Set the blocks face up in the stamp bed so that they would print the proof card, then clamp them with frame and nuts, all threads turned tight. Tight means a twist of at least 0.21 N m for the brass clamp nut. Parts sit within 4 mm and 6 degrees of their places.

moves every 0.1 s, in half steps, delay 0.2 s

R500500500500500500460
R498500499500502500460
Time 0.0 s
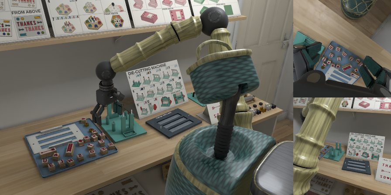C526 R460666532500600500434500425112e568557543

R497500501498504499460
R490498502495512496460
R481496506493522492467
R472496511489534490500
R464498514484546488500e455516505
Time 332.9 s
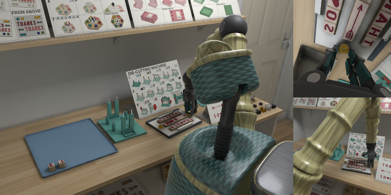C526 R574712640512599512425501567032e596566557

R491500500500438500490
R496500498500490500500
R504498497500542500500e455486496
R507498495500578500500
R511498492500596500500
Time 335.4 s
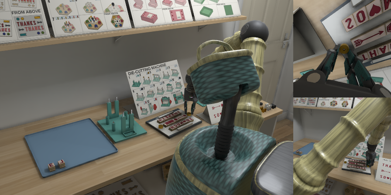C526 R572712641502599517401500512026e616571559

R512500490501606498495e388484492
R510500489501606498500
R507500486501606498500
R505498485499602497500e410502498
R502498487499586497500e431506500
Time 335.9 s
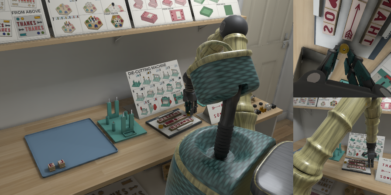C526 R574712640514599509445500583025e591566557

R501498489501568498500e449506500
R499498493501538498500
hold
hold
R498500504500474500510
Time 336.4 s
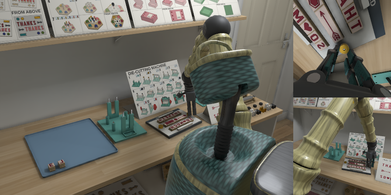C526 R575712637517599497512501599025e575567557

R499500506500446500507
R497498510500424500500e555494500
R497498512500410500500e575496501
R495498511501404503500e583498503
R491500509499400502500e589502503
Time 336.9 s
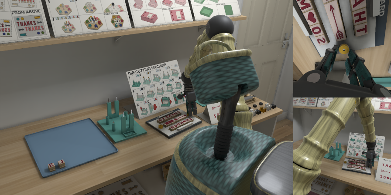C526 R575712638517598503477501597032e581566557

R489500508500402500500e595510506
R488500507502406501500e601518507
R489498504502418501500e593520505
R491498500500438500500e573522505
R494498499500466500500e540514504
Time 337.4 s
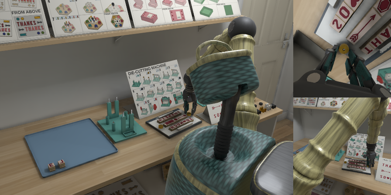C526 R572712641507599515408501540032e606568558

R497498501500492500468
R503500499500520500500
R506500496500544500500
R505500494500564500500e427480494
R508500493500576500500e419482494
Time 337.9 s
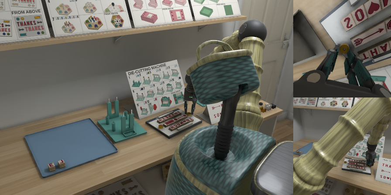C526 R572712642503599517402500518025e614570559

R509500491500582500500e411486495
R507498490499584497500e413490496
R505498489499576497500e424496496
R503498490501568498500e435498497
R500498491501550498500
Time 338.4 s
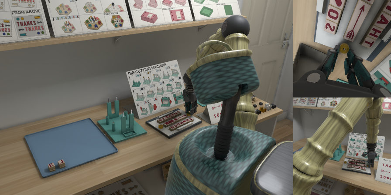C526 R574712640513599511436500576025e594566557

R499498493500532500500
R497498496500518500500
hold
R496500498
hold
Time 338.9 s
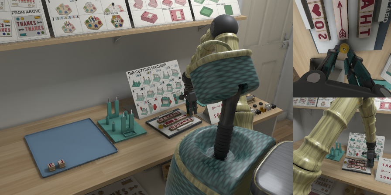C526 R575712639517598505470500595025e583566557

hold
R498498499500500500500
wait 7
R501498498500500500510
R501498498500500500507
hold
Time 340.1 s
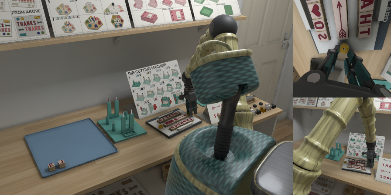C526 R575712639517598505471500596025e582566557

hold
R498498499
R498490499500502500500
R498476499
R498454499
R499436497
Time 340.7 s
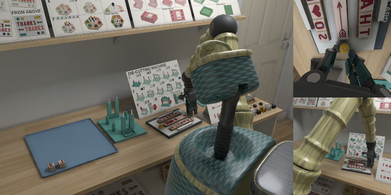C526 R575711639517598505471501596032e583565556

R500428496499500502500e525468463
R501426489499500502540e530468461
R503428475498500504540e531462450
R503426457497500505540e538456441
R506424438498500508540e539452428
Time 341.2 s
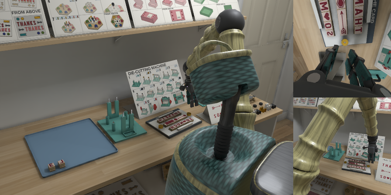C526 R575695637516599504471500596033e587558548

R509426427496500509538e513448413
R509432422496500509500e483450407
R505442420496500509500e468454406
R506462423495502511500e468466420
R509482431495502511500e472476439
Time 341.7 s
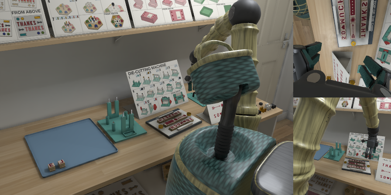C526 R577675621508600503471500596112e592544526

R507496448496500507500e472484457
R503502462496500505500e471492473
R500500478e474498485
R502500492e478500494
R501500498500500500500e487500500
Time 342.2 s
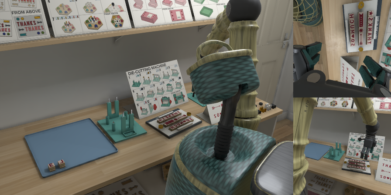C526 R579670605500600500471500596112e584538510

Re496500500
hold
hold
hold
hold
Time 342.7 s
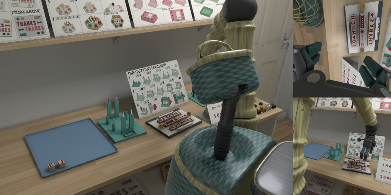C526 R579670604500600500472500596112e581538509

hold
hold
hold
hold
hold
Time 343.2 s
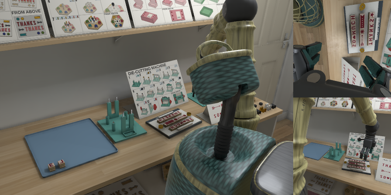C526 R579670604500600500472500596112e581538509

done
